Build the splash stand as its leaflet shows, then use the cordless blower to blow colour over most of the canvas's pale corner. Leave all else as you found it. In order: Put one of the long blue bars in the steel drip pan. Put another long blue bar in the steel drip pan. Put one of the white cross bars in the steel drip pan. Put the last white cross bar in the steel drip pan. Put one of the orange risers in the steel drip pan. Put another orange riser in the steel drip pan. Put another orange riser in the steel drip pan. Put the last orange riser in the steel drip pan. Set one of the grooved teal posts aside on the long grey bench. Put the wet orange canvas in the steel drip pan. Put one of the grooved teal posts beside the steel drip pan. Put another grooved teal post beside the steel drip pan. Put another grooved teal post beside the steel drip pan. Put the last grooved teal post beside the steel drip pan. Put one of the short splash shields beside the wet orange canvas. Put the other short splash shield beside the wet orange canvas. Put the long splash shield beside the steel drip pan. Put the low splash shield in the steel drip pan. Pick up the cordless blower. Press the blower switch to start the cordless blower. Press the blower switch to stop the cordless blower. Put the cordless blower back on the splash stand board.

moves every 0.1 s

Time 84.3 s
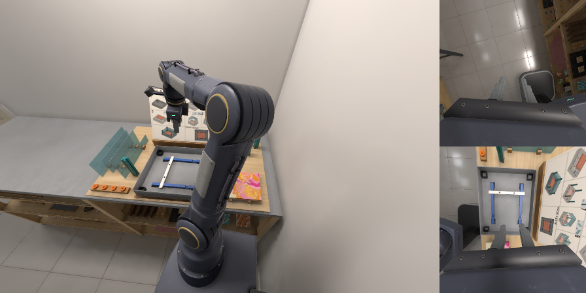C547 R459603375484599506498494600028e510539305 L389623169477597511543500590032e476546144 E420547

R538488540502502497500
R537489540502502497500
R538491540502502497500
R538492540502502497500
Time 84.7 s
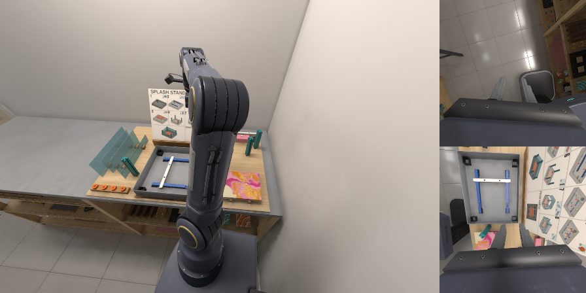C547 R475599391488599508500492600028e501538309 L389623169476597511543500590032e476546143 E420547

R538493540502502497500
R538494540502502497500
R538495540503503497500
R538497540503503497500
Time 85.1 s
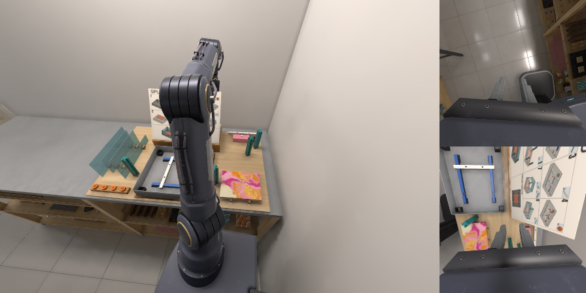C547 R491597408492599511503489599028e486542322 L389623169477597511543500590032e476546143 E420547

R538497540502502497500
R538498540502502497500
R539500540502502497500
R534503535502502498500
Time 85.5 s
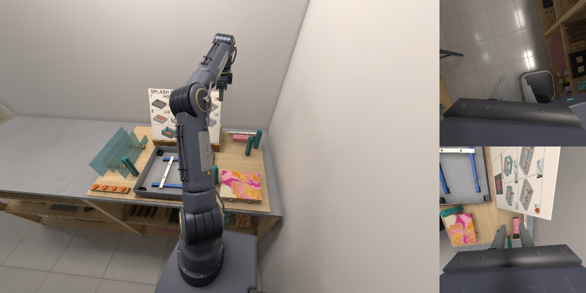C547 R504596422496599513505487599028e483556342 L389623169477597511543500590032e476546143 E420547

R531504531502502498500
R526507527502502498500
R523517526
R520528524502501499500
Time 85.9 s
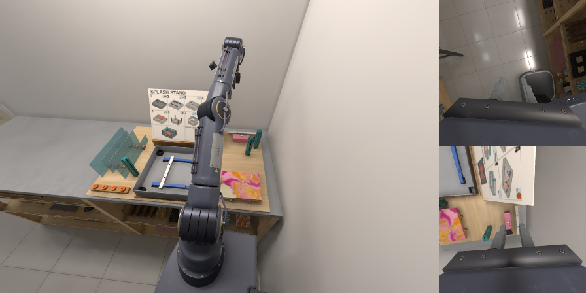C547 R516603436499599515507486599028e498574357 L389623169477597511543500590032e476546143 E420547

R515539520
R507546516
R502549511
R501551508
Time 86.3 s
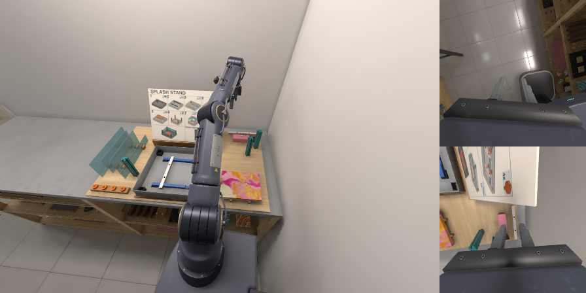C547 R520623442500599515507485599028e497580360 L389623169477597511543500590032e476546143 E420547

R501550507
R500549507
R500540506
R500528504
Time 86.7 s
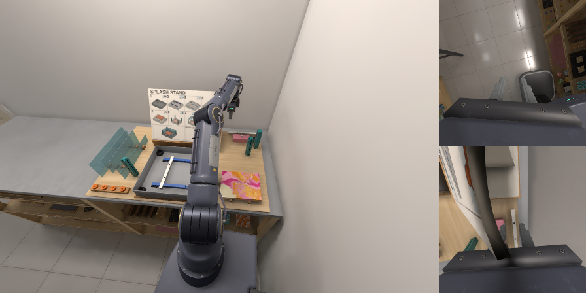C547 R520640445500599516507484599028e492584362 L389623169477597511543500590032e476546143 E420547

R501515501
R500505499
R500499499
hold
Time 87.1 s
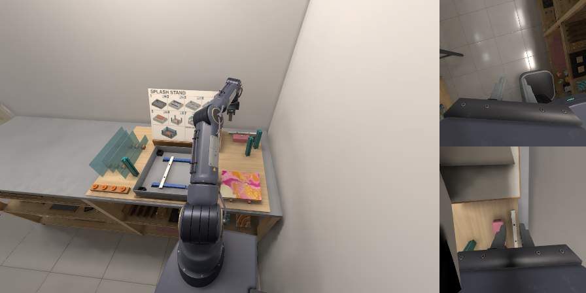C547 R520644446500599516507484598028e492585363 L389623169477597511543500590032e476546143 E420547

hold
hold
hold
hold
R500498498
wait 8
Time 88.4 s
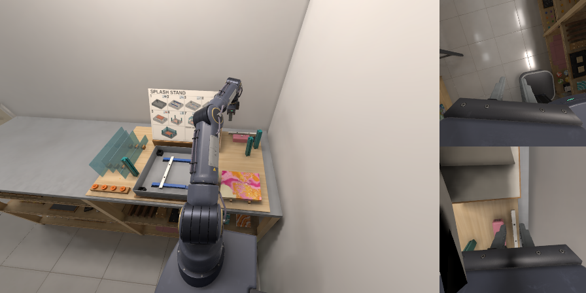C547 R520644446500599516507484598028e492585363 L389623169477597511543500590032e476546143 E420547

R502499497500501500500 B500499501
R508499494e498499500 B500497504
R515499490500502500500 B501494510
R521499487500503500500 B502491514
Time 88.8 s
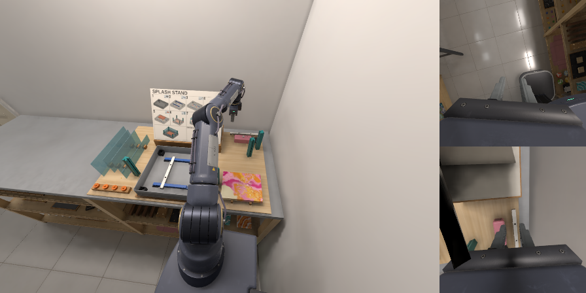C547 R524644443500599516510484598028e492584362 L389623169477597511543500590032e475546143 E420547

R522499487500503500500 B502490516
R522500487500503500500 B501490516
R516499489 B501492512
R509498493500501500500 B501496506
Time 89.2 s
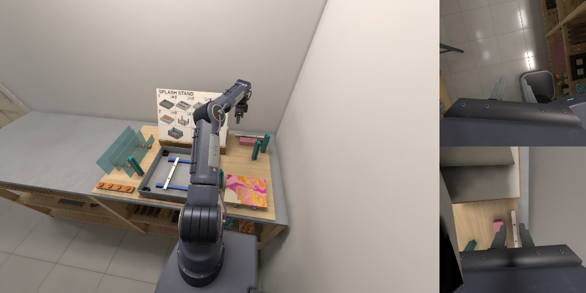C547 R531644438500599516513484598028e493580360 L389623169476597511543500590032e476546143 E420547

hold
hold
hold
hold
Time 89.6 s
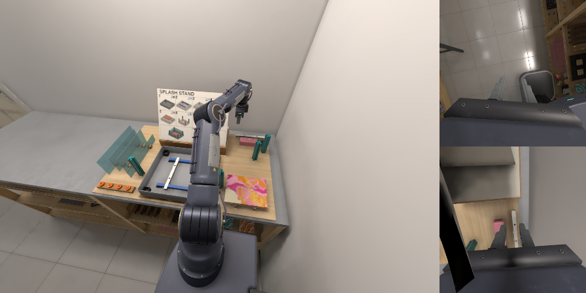C547 R532644438501599516513484598028e493580361 L389623169476597511543500590032e476546143 E420547

R501487499
R504477499500500499500
R516484498500501495500 L500500498
R529506498499501491500
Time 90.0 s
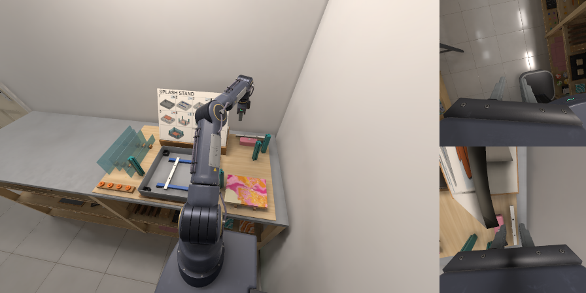C547 R536639438505599515514484598028e495580361 L389623169477597511543500590032e476546143 E420547

R536526499498501489500
R536538500498502488500
R531544501499502491500
R523543502500501494508
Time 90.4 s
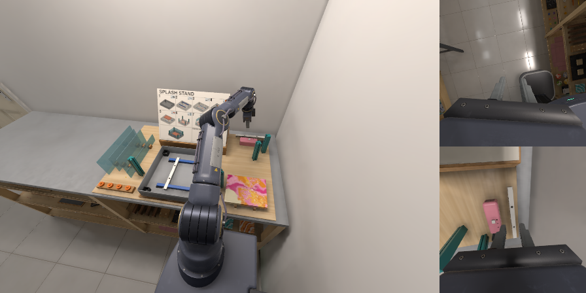C547 R548652438518598513513485598028e497588364 L389623169477597511543500590032e476546143 E420547

R515536502
R508527502
R504513501
R501504500
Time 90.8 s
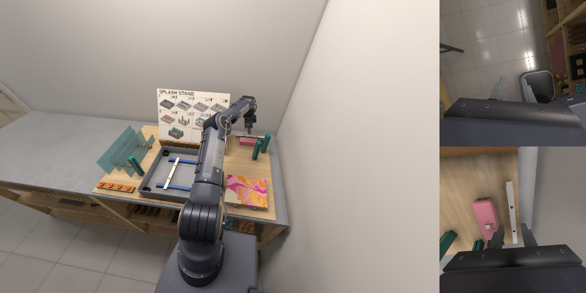C547 R553665439521597513513485598036e500596366 L389623169476597511543500590032e476546143 E420547

hold
hold
hold
hold
R499503500500500497500
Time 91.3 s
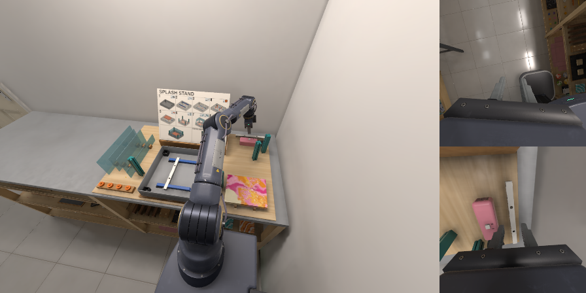C547 R553665440521597513513484598036e500596366 L389623169476597511543500590032e476546143 E420547

R498509501499501495500
R500520502499501496500
R505528503500500498500
R508528503
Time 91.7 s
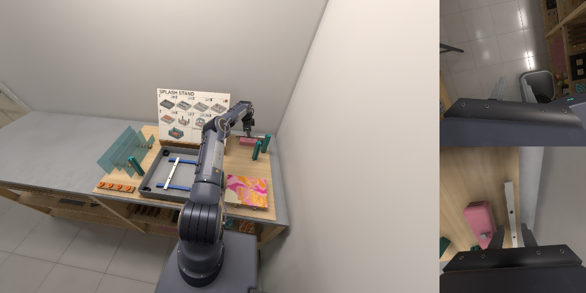C547 R554674441526596511513485598036e499601367 L389623169477597511543500590032e476546143 E420547

R506520502
R505514501
R503512501500500500464
R502508500
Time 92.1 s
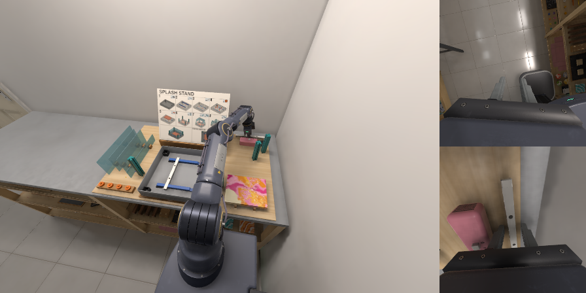C547 R555681442526596511513485598036e502608368 L389623169476597511543500590032e476546143 E420547

R502504499
hold
hold
hold
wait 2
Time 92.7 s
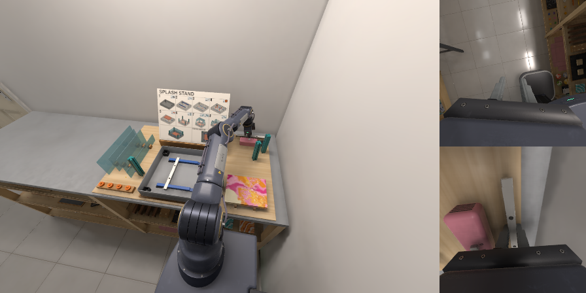C547 R556681442526596511513485598015e503609368 L389623169476597511543500590032e476546143 E420547

R496487498e491492500
R493473496
R489458493
R489451489
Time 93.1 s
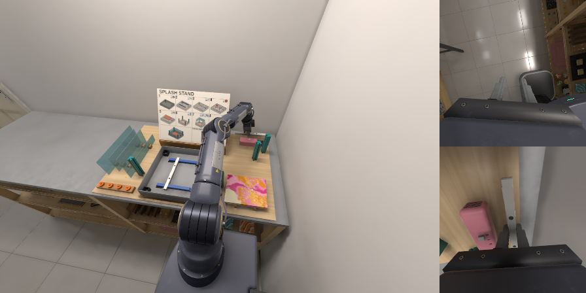C547 R554675441526596512513485598015e498601367 L389623169476597511543500590032e476546143 E420547

R489447486500503500500
R490447482499506500500
R492448478497511501500
R494449473496514501500e489475490
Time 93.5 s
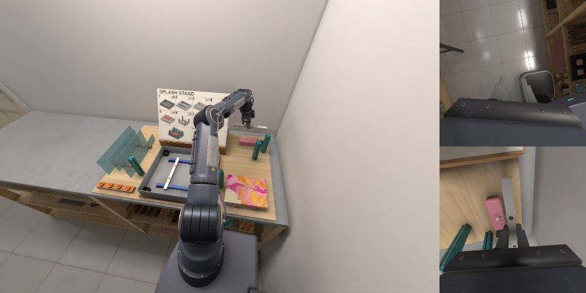C547 R549651434526596508521486597015e492585363 L389623169476597511543500590032e476546143 E420547

R495450469496517500500
R493451467496517500500
R492453465495518501500
R490455464495519502500
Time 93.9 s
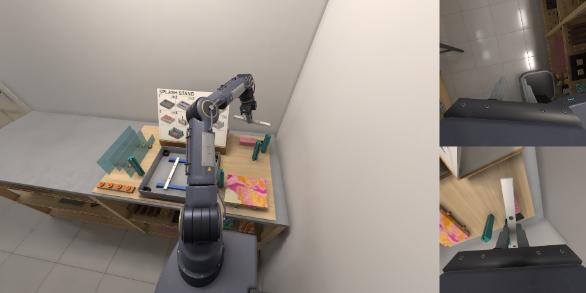C547 R546633423527596498541490591015e487574358 L389623169476597511543500590032e476546143 E420547

R487459464496519502500
R483463464497520502500
R480470465497519501500
R477474466497519501500
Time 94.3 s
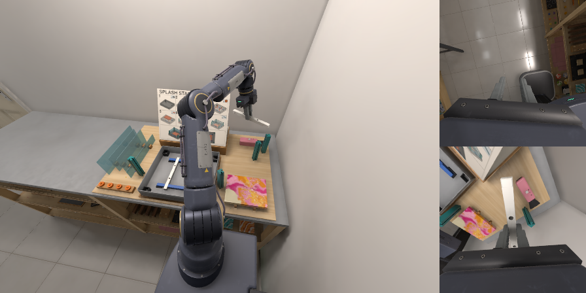C547 R539615407521597486567496574015e483564350 L389623169476597511543500590032e476546143 E420547

R473479466497519502500e483481480
R470484466498520502500
R467491468498520502500
R464497468498519502500
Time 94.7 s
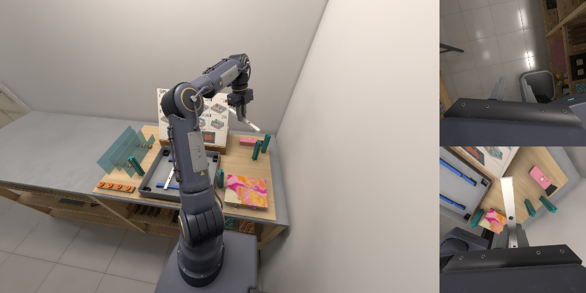C547 R527609393514597479585500553015e476555340 L389623169476597511543500590032e476546143 E420547

R459504468499519501500
R456509469500520501500e488478464
R454515471500519501500
R454520473499518501500
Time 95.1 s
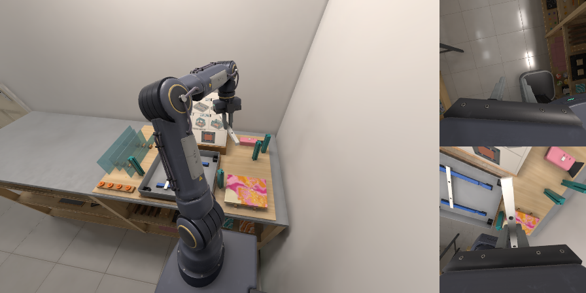C547 R509612381506597476596501528015e472546326 L389623169476597511543500590032e476546143 E420547

R455524476500516500500e481493476
R455526478500515500500e472499481
R456529480500514500500e469503485
R458531482500513500500e469506487
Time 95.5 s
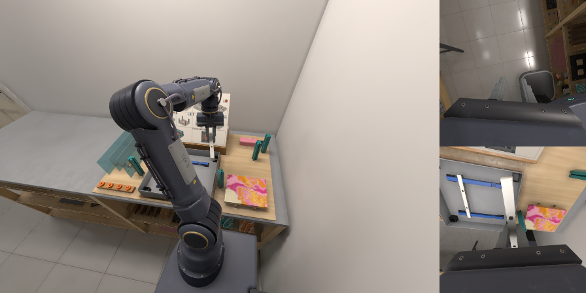C547 R490624371500597475600501505015e462544317 L389623169476597511543500590032e476546143 E420547

R460533484501512499500
R461536484501512499500
R467540487501510500500
R473546489500508500500
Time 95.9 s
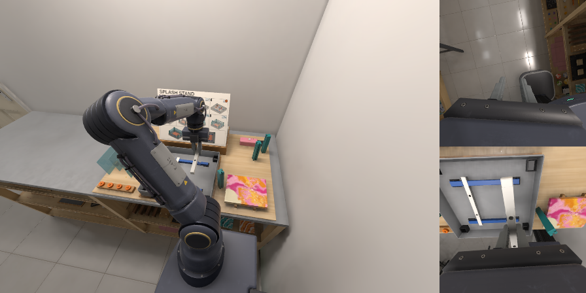C547 R474639365497597476599500489015e450548314 L389623169477597511543500590032e476546144 E420547

R484550493500504500500e482517515
R493552497e484520521
R498547499e488520523
R500538500e492518520
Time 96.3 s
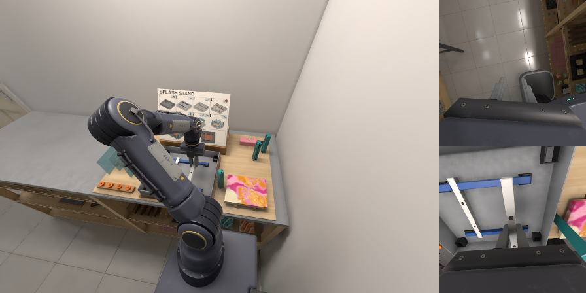C547 R469661363497597475599499485015e444557322 L389623169477597511543500590032e476546143 E420547

R501526500e495513515
R501519499e496511511
R501515500
R501514500
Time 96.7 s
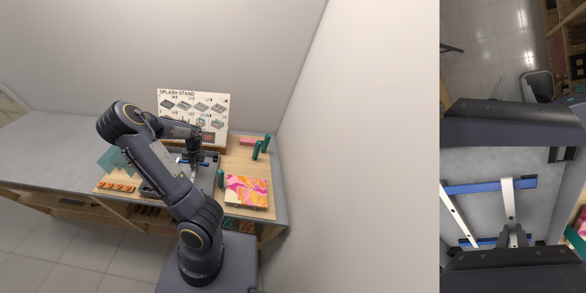C547 R469670363497597476599500485015e441562327 L389623169477597511543500590032e476546143 E420547

R501509500
hold
R501499499
hold
hold
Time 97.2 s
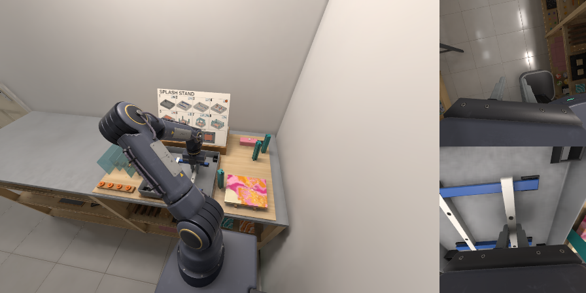C547 R469673363497597476599500485015e441563328 L389623169477597511543500590032e476546143 E420547

hold
R501499500
hold
hold
R501500500
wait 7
R500505501501501500500
R499510502502501500500
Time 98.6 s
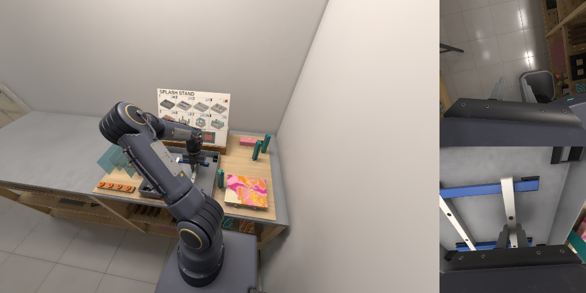C547 R469674364497597476599500485015e441563329 L389623169477597511543500590032e476546144 E420547

R500512501
R500511500
R501507500
R502502500
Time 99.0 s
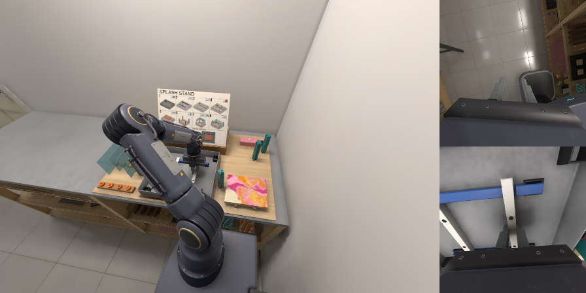C547 R469678364497597477599500484015e440566331 L389623169477597511543500590032e476546143 E420547

R503500499
R503500499
R503500499
R502500499
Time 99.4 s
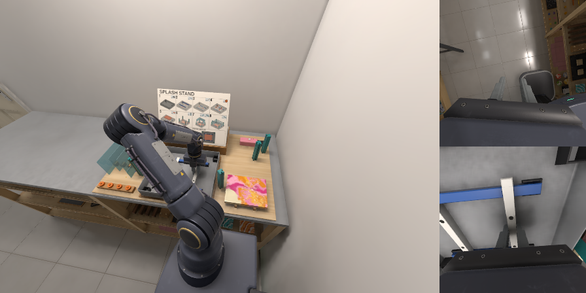C547 R470679364497597478599500484015e441566332 L389623169477597511543500590032e476546143 E420547

R502501500
R502502500
R502503500
R501504499
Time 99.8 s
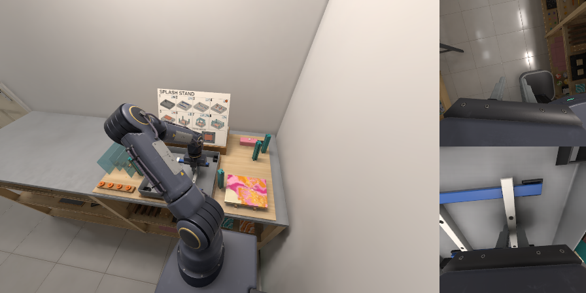C547 R470679364496598478599500484015e441566332 L389623169477597511543500590032e476546144 E420547

R501505499
R500504500
hold
hold
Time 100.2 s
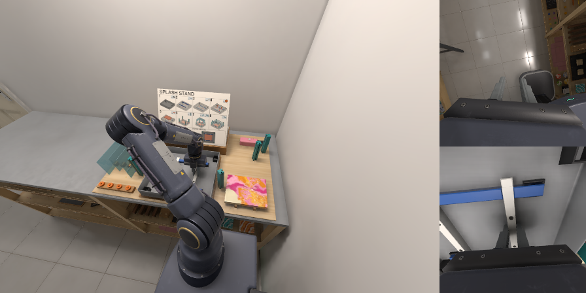C547 R470681364496597477599500484015e440568333 L389623169477597511543500590032e476546143 E420547

hold
R501501500502500500517
hold
R501501500501500500500
hold
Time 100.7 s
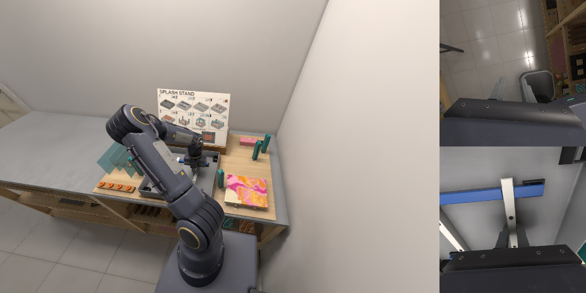C547 R470681364496597477599500485023e441567333 L389623169477597511543500590032e476546144 E420547

hold
R500499499
R500492499
R500481499e501489489
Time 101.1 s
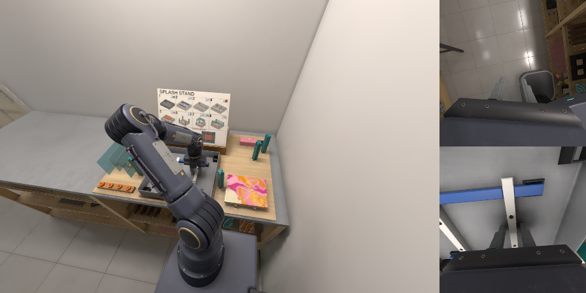C547 R470679364496597478599500484032e441567332 L389623169477597511543500590032e476546143 E420547

R498471498501498500500e502482481
R495467495502494500500e504477474
R491468493503490500500e506476470
R489475491503486500500e505479470
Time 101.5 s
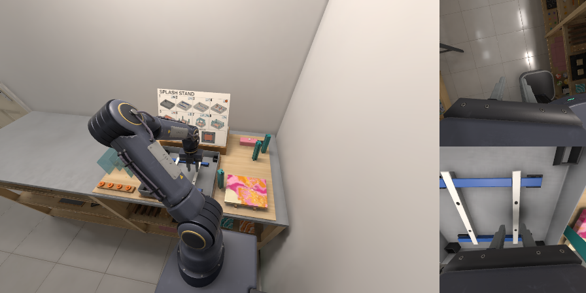C547 R466666362499598481600500495032e442558322 L389623169477597511543500590032e476546144 E420547

R488481490504483500500e504482471
R487484490505482501500e504484471
R485484489505482501500e506485470
R485484489504482501500
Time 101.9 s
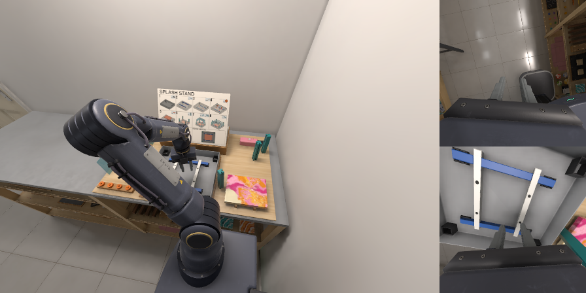C547 R460659358502599488598501521032e444550309 L389623169477597511543500590032e476546144 E420547

R485485489504483501500
R484484490505482501500
R484484489505482502500
R484484489504482502500
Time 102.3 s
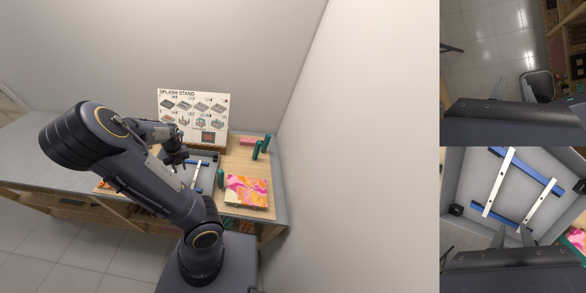C547 R453653353502600495589501545032e449545298 L389623169477597511543500590032e476546144 E420547

R485485490504483502500
R484485490504483503500
R484484489503482503500
R484484489503482503500
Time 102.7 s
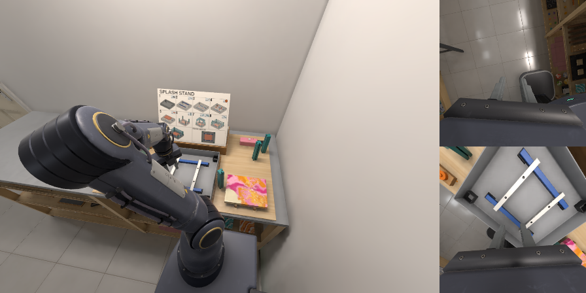C547 R446646349499600500575500567032e455541288 L389623169477597511543500590032e476546144 E420547

R484484489503482503500
R483484489503482504500e514495481
R483484489503482504500e515495482
R483484488503482504500
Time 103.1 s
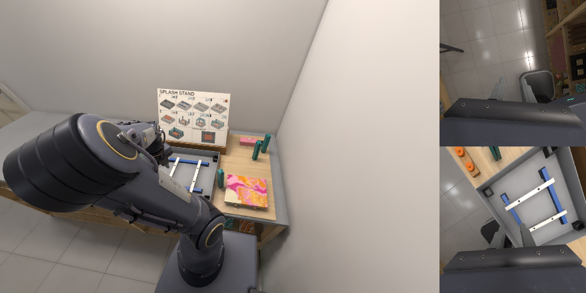C547 R439640344493600504555500584032e461538280 L389623169477597511543500590032e476546144 E420547

R483484488502483504500
R482483488502483505500
R482483487502483505500
R482483487501482505500
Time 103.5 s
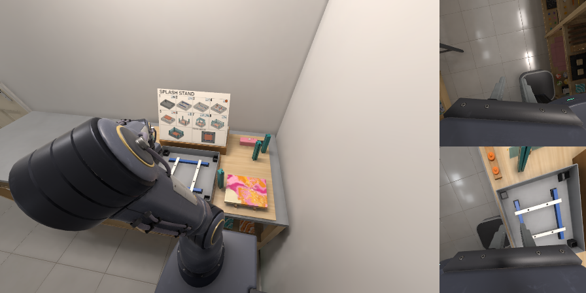C547 R431633339485599505532500595032e469537275 L389623169477597511543500590032e476546144 E420547

R482483487501482504500
R484485489501482504500
R486486489501483505500
R486486490500483505500
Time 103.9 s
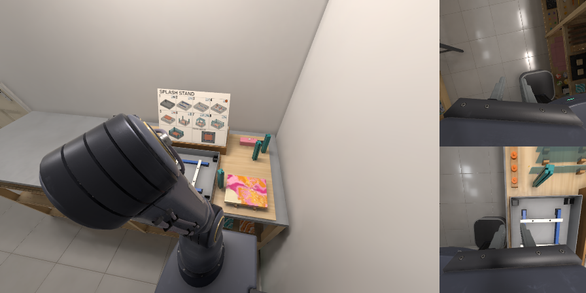C547 R424626334478598501506500600032e476535275 L389623169477597511543500590032e476546144 E420547

R488488491500486504500
R490490492500489503500
R494493495500493502500
R497497498
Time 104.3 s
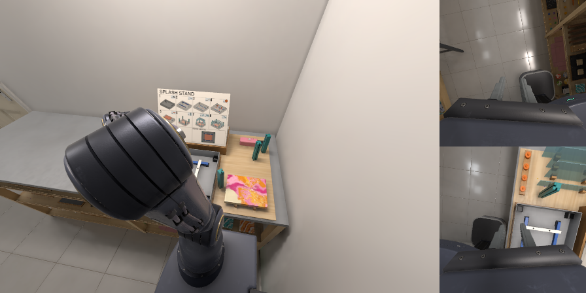C547 R420623331475597498492500600032e480535277 L389623169477597511543500590032e476546144 E420547

R500499500500499501500
hold
hold
R501500500
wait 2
R501500501
hold
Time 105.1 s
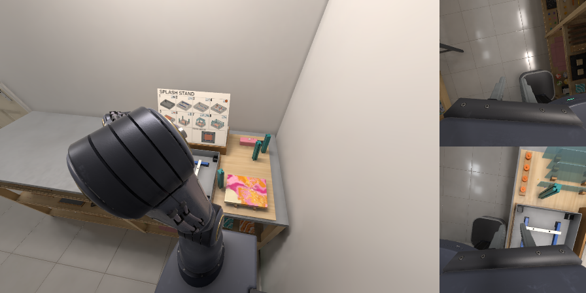C547 R420623331474597498492500600032e481534277 L389623169477597511543500590032e476546144 E420547

hold
hold
R501500500 B503503497
B510511488
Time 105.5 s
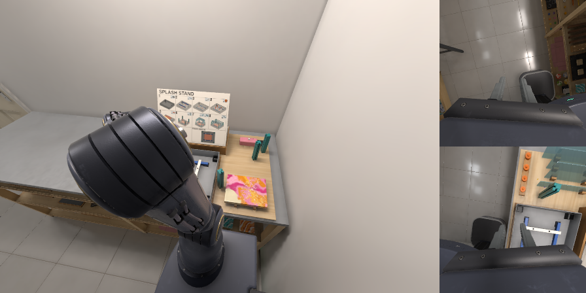C547 R420623331474597498492500600032e480534277 L389623169476597511543500590032e476546144 E420547

B521522476
B531532465
B538539457
B540541454
